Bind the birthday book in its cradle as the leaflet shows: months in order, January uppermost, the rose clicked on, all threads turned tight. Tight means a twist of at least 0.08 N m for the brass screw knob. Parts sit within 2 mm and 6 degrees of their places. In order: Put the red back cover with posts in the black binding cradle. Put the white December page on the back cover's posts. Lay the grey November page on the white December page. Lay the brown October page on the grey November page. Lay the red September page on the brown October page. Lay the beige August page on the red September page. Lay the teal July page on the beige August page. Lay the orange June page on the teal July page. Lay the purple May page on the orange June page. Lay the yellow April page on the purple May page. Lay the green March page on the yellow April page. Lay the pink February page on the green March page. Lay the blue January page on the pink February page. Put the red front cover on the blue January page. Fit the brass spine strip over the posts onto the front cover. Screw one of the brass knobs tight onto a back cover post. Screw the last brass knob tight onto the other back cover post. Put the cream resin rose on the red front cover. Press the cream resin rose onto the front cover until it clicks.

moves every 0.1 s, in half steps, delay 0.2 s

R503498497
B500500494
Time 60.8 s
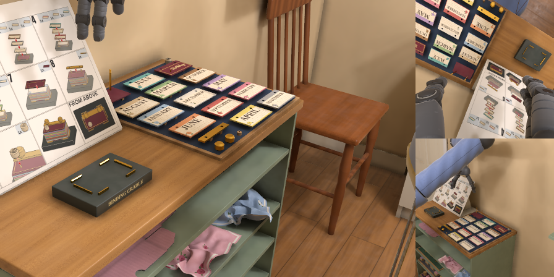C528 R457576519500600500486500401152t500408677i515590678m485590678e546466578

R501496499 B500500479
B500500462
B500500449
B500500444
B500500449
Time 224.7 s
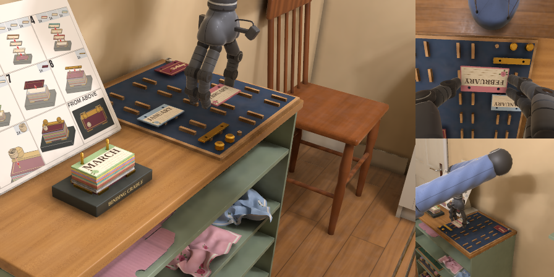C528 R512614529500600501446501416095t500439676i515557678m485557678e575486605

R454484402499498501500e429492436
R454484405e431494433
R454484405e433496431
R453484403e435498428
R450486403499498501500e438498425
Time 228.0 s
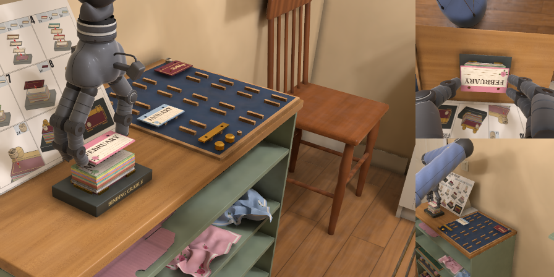C528 R463612460500600500447500415095t500439676i515557678m485557678e522487543

R501504499
R500504497e497502494
R500502497
R500500494
R503500497
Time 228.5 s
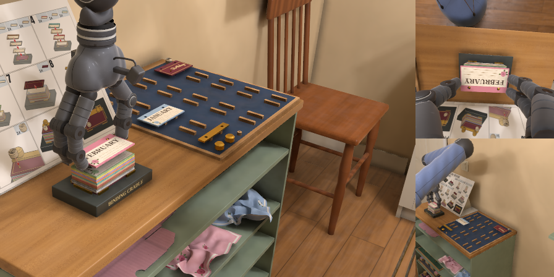C528 R463614460500600500447500415095t500439676i515557678m485557678e522487543

R504500498
R504500498
R503500500
R500500500
R497502500
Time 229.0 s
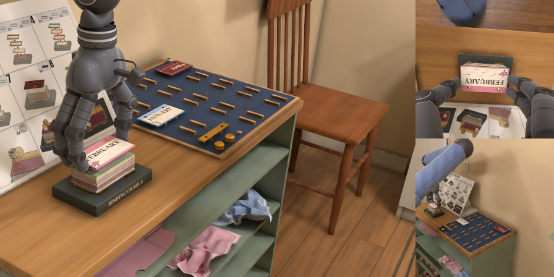C528 R463614460500600500447500415095t500439676i515557678m485557678e522487543

R497502497
R501502496
hold
R503502497
hold
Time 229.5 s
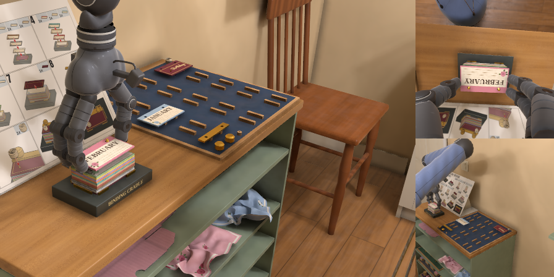C528 R463615460500600500447500415095t500439676i515557678m485557678e521488543

hold
hold
R501502499
R500508497
R500510497
R501508499t500507500i500495500m500495500
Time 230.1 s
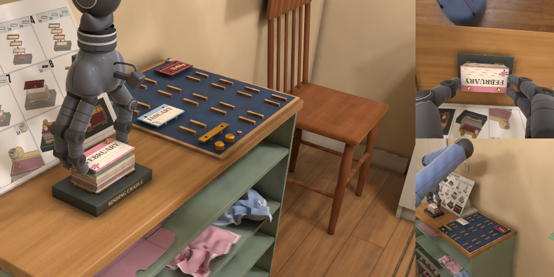C528 R463616460500600500447500415095t500439676i515557678m485557678e521488543

Rt500502500i500498500m500498500
Rt500499500i500501500m500501500
Rt500498500i500502500m500502500
Rt500497500i500503500m500503500
Rt500497500i500504500m500504500
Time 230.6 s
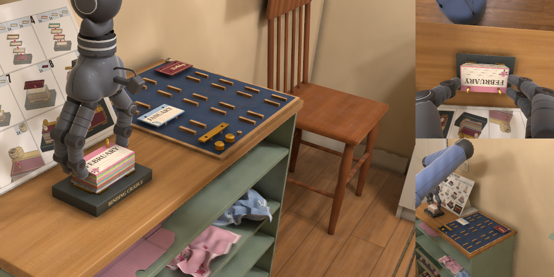C528 R463618460500600500447500415097t500438676i515558678m485558678e521490543

hold
Rt500499500
hold
Ri500501500m500501500
hold
hold
Rt500501500
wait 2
R500486497
R503470500
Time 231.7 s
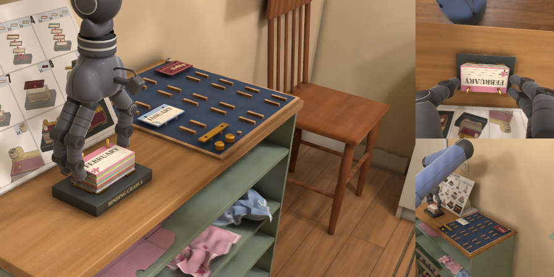C528 R463618460500600500447500415105t500435676i515562678m485562678e521490543

R511454518
R522448539e531464534
R533464565
R544488586
R549504595e547502585
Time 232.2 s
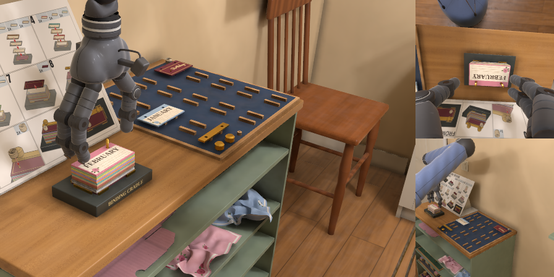C528 R465610464500600500447500415104t500436676i515563678m485563678e525484547

R549506598e551500584
R549504595e554500581
R547502594e555502579
R549504595e559504578
R550504597e563506576
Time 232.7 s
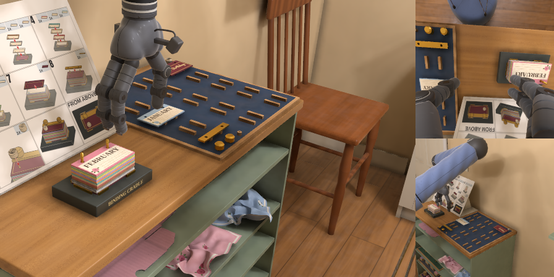C528 R477609489499600499448499415104t500436676i515563678m485563678e539482570

R550504597e566508573
R543506595e564510569
R525516592
R501528582
R476534551
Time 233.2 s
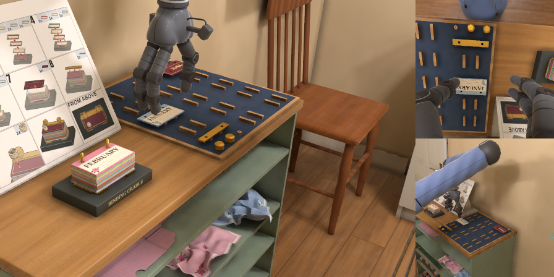C528 R490611516499600499447499415104t500436676i515563678m485563678e558483591

R461530519
R466520499503500500500
R481508497e484504488
R494500497
hold
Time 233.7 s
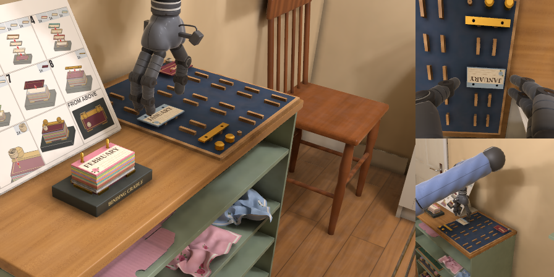C528 R485619528501600499447500415104t500436676i515563678m485563678e558489595

hold
hold
hold
hold
hold
R499504499
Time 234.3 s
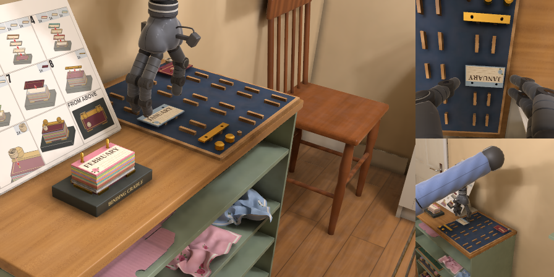C528 R484620528500600500447500415104t500436676i515563678m485563678e558489594

R496512502
R496522502
R499528501
R501526499
R501520499
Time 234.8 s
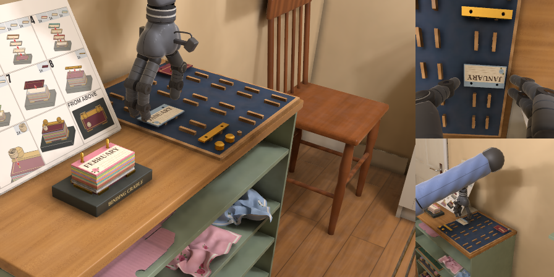C528 R483623528500600500447500415104t500436676i515563678m485563678e557491594

R501512499
R503508497
R501504496
hold
hold
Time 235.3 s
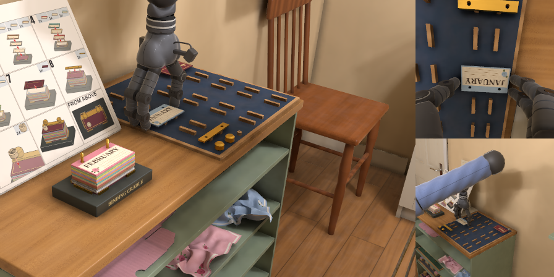C528 R483628529500600500447500415105t500436676i515563678m485563678e555494595

Rt500505500i500496500m500496500
Rt500506500i500495500m500495500
hold
Ri500501500m500501500
Ri500501500m500501500
hold
Rt500500501i500498500m500498500
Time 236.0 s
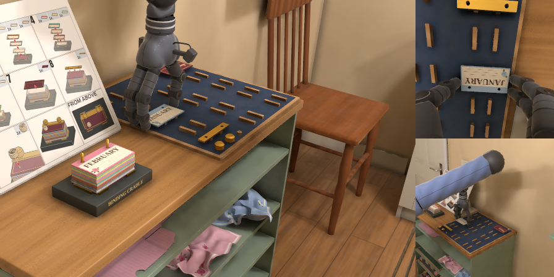C528 R483628528500600500447500415101t500438676i515562678m485561678e555494594

Rt500503500i500495500m500495500
Rt500507500i500493500m500493500
Rt500508500i500493500m500493500
hold
hold
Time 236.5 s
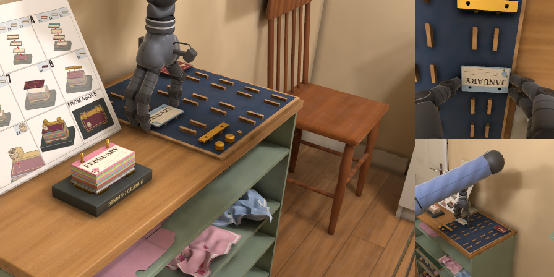C528 R483628528500600500448501415099t500440676i515561678m485561678e555494594

R503490500
R506476500e513484504
R514456499t500506500i500492500m500492500e522474506
R527440497t500507500
R548436495t500508500
R564440485
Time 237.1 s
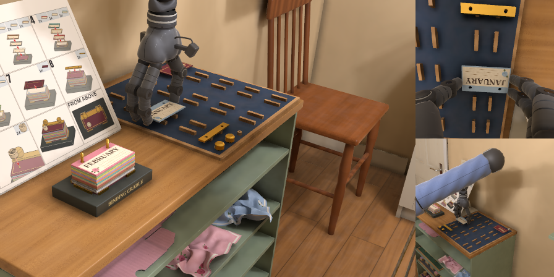C528 R484624529500600500447500415096t500441676i515560678m485560678e557491594

R547454454e514472494
R520468418e473474462
R498482398e445484445
R486488393e437494441
R483490396e437498438
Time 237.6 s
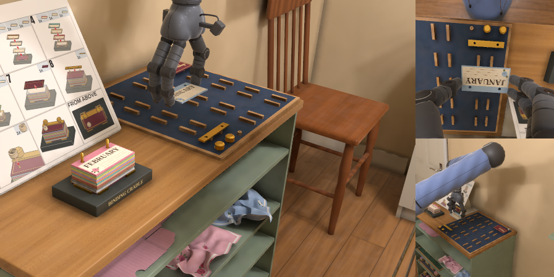C528 R495610520499600500448500415096t500441676i515559678m485559678e562482594

R485492397e441498436
R480492396e441500434
R472494397e441502428
R462496401e442504427
R455498403e444510425
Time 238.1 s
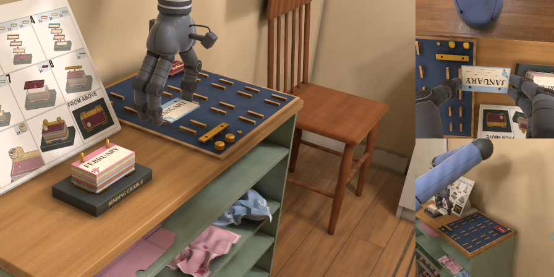C528 R490608492500600501447501415096t500441676i515559678m485559678e545480575

R447500409e445514424
R445502415e451514426
R451502426e458514436
R459502438e466514445
R469502453e475512459
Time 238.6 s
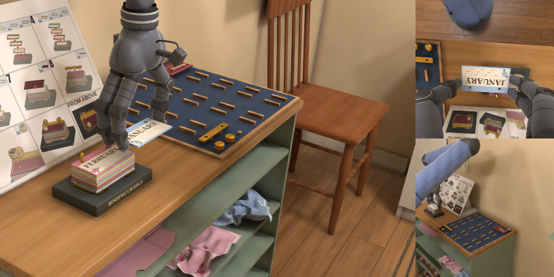C528 R477609468501600501447501415096t500441676i515559678m485559678e530481553

R480504468
R489502482
R494500489
hold
hold
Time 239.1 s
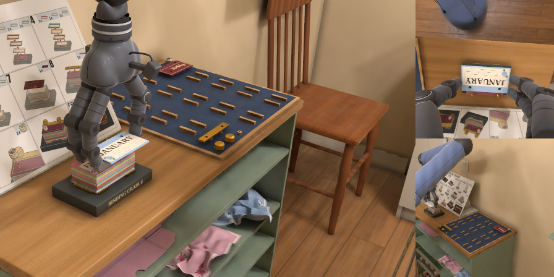C528 R469610457500600500447501415096t500441676i515559678m485559678e524483542

hold
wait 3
R497498500
R490500505
R483502509
R482502511
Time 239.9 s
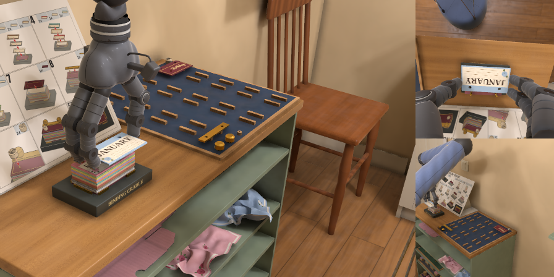C528 R468610457500600500447500415096t500441676i515559678m485559678e523483542

R482502511
R485502508
R490502505
R496504502
R499504499
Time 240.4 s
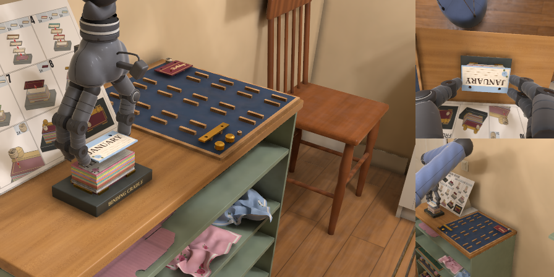C528 R464611460500600500447500415096t500441676i515559678m485559678e523485543

R499504499
R500504497
R501506499
R501504499
R501504499
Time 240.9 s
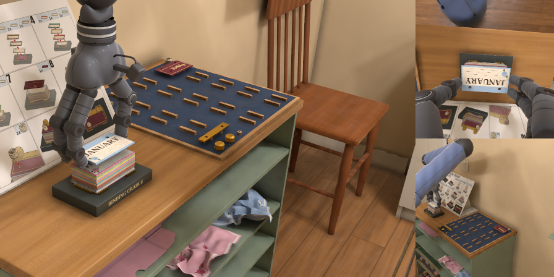C528 R463613461500600500447500415096t500441676i515559678m485559678e522486543

R501502496
R501502496e498500496
R501500496
R504500498
hold
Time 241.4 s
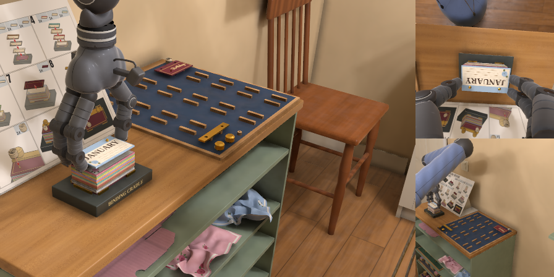C528 R463614460500600500447500415096t500441676i515559678m485559678e522487543

R501500501
R500500500
R499500499
R500500497
R501502496
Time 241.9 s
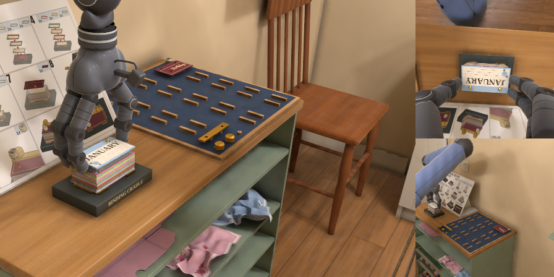C528 R463615461500600500447500415096t500441676i515559678m485559678e522487543

hold
R503502497
hold
R501498499
hold
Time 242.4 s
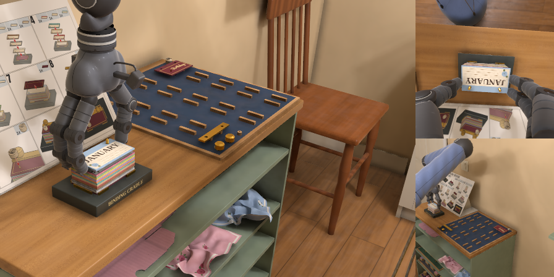C528 R463616461500600500447500415096t500441676i515559678m485559678e522487542

hold
R501504499
R501510499t500506500i500495500m500495500
Rt500502500i500498500m500498500
Rt500499500i500501500m500501500
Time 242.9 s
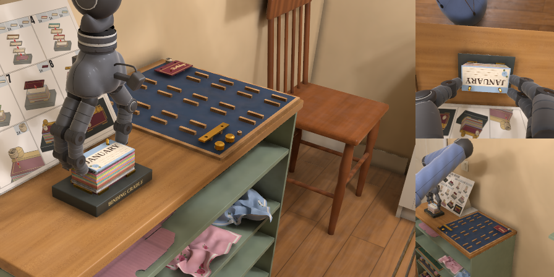C528 R463616461500600500447500415096t500441676i515559678m485559678e522488543

Rt500498500i500502500m500502500
Rt500497500i500504500m500504500
Rt500497500
hold
Rt500498500
hold
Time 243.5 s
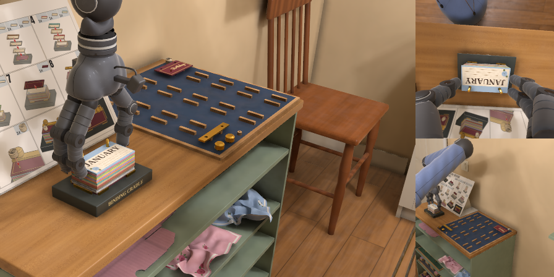C528 R463617461500600500447500415102t500438676i515563678m485563678e521488543

hold
Rm500500501
hold
Rm500499500
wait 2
R500486497
R503472500
R512454516
R525450538e532468539
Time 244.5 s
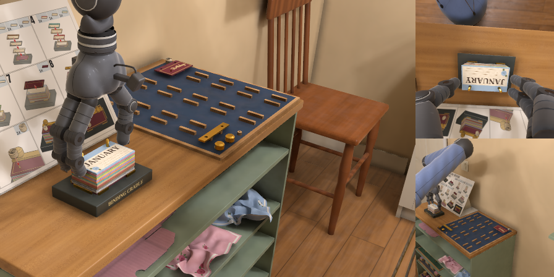C528 R463615461500600500447500415104t500436676i515563678m485563678e521488543

R537466566e541474562
R547488585e545490578
R552502595e548500587
R550502594e551500584
R551502592e554500584
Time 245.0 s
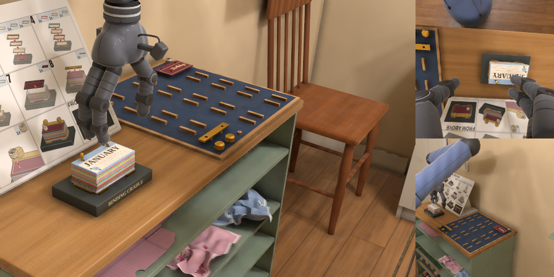C528 R472608477499600500447500415105t500436676i515563678m485563678e531481556

R551502592e557502581
R553502594e561504579
R552502595e565504577
R550502594e568506574
R552502595e572508573
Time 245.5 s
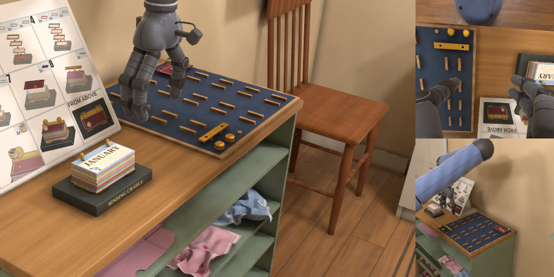C528 R486609502499600500448499415105t500436676i515563678m485563678e547481579

R553502594e574510570
R551500592e576510568
R551502592e578512565
R551502592e581514562
R552502595e587516559
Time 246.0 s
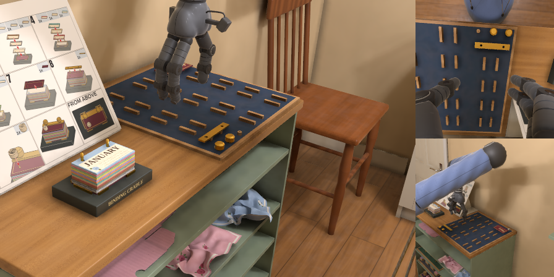C528 R499610528499600499448499415105t500436676i515563678m485563678e568482598

R550500594e586520556
R546502598e585524552
R535502599e579524544
R514506601e561522534
R490510601
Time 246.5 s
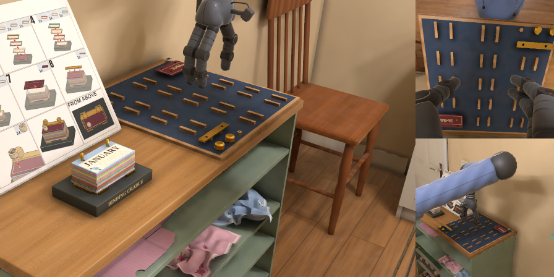C528 R513612554500600499448499415105t500436676i515563678m485563678e592487614

R464512597503498500500
R448514588
R433512583e470512494
R430512577503498500500e463524496
R430512577e463540502
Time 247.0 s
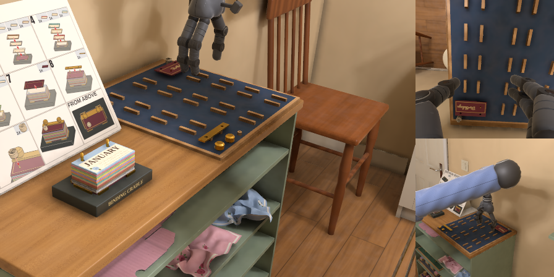C528 R506615580500600499448499414105t500436676i515563678m485563678e601492620

R434514573
R445510558
R460504539
R477500522
R489498509
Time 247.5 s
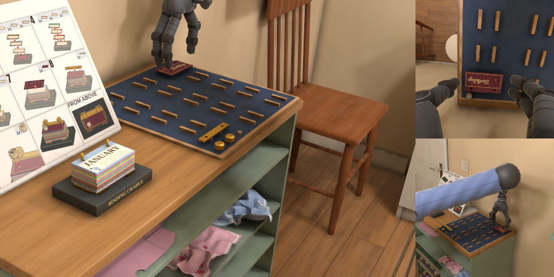C528 R489619599501600499449500414105t500436676i515563678m485563678e591498618

R496498502
hold
hold
hold
hold
hold
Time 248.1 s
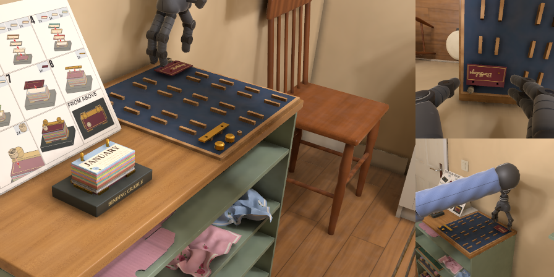C528 R487620602500600500449500414105t500436676i515563678m485563678e589499618

hold
R500504497
R498512496500502500500
R498522496
R498528496501502501500
R500524497e492514500
R501518499e490510499
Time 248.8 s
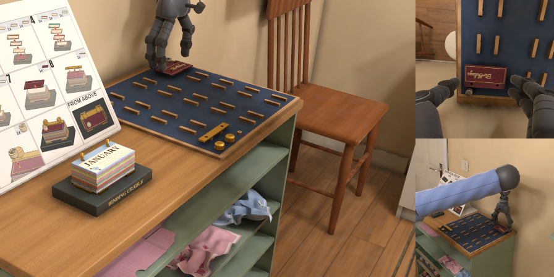C528 R486624602500600500448500414105t500436676i515563678m485563678e588501618

R501512499
R501508499
hold
Ri500500501
Ri500499501
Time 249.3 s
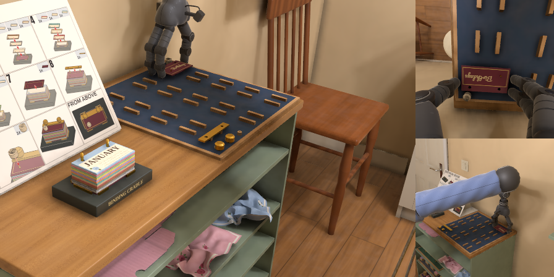C528 R486628602500600500448500415105t500436676i515563677m485563678e587503618

Rt500504500i500494501m500495501
Rt500505500m500494500
hold
Rt500499500m500494500
hold
hold
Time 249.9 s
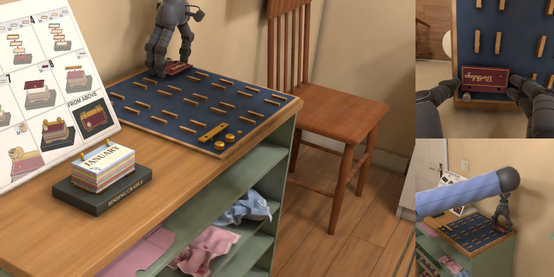C528 R486628602499600499448499415101t500437676i515563678m485559678e588503619

R501502499t500502500i500498500
Rt500506500i500496500m500495500
Rt500509500i500493500m500493500
Rt500509501
hold
R503502497t500510501i500493501m500491501
Rt500510500
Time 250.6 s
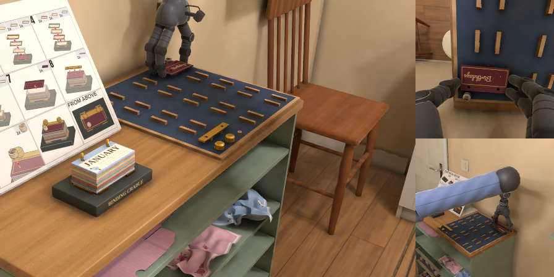C528 R486628602499600499448499415098t500438677i515559677m485557677e588503619

hold
hold
R503490497
R504476496
R512460484
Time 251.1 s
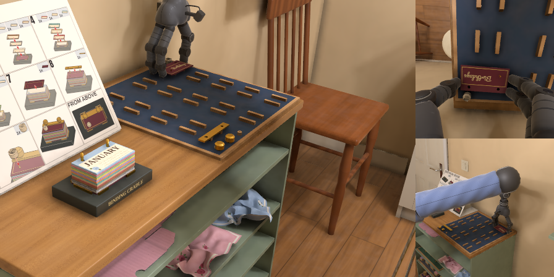C528 R486628602499600499448499415096t500438677i515558678m485556678e588503619

R527452467
R545458447e526482504
R560470430e533486508
R567476423499500499500e534490510
R568478419e532494510
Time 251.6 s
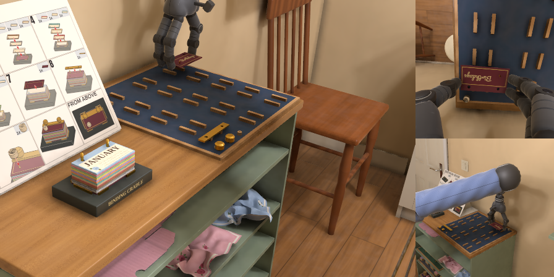C528 R493619594499600501448500415096t500439677i515558678m485556678e592499619

R568476416e529492507
R566476414e523492504
R555478409e507490498
R540480402e487488491
R519484396e461486481
